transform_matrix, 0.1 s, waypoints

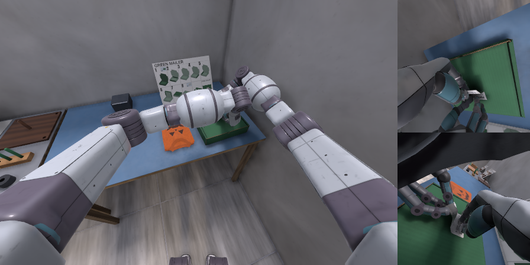R 843 -119 889, -6 16 -98, -28 94 17, 5, tips 22 46 153, 30 72 155, 6 71 154. L 771 -145 918, 81 32 -50, 25 57 78, 0, tips 22 -49 153, 30 -63 154, 6 -64 153. Base. Head 0 50. Camera 183 0 1456, 64 0 -77, 0 -100 0
right matrix: -0.957 -0.284 -0.059 0.843 -0.290 0.943 0.163 -0.119 0.009 0.174 -0.985 0.889; gripper: 0.005; thumb: 0.022 0.046 0.153; index: 0.030 0.072 0.155; middle: 0.006 0.071 0.154
left matrix: -0.534 0.253 0.807 0.771 0.754 0.574 0.319 -0.145 -0.383 0.778 -0.498 0.918; gripper: 0.000; thumb: 0.022 -0.049 0.153; index: 0.030 -0.063 0.154; middle: 0.006 -0.064 0.153
base: 0.000 0.000 0.000
head: 0.001 0.874

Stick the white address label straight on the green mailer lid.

right matrix: -0.957 -0.285 -0.059 0.843 -0.291 0.943 0.164 -0.119 0.009 0.174 -0.985 0.885; gripper: 0.007; thumb: 0.021 0.044 0.154; index: 0.030 0.071 0.154; middle: 0.006 0.072 0.154
left matrix: -0.527 0.258 0.810 0.770 0.759 0.572 0.311 -0.146 -0.383 0.778 -0.497 0.919; thumb: 0.026 -0.060 0.149; index: 0.029 -0.053 0.150; middle: 0.006 -0.063 0.152
base: 0.000 0.000 0.001
head: 0.006 0.875
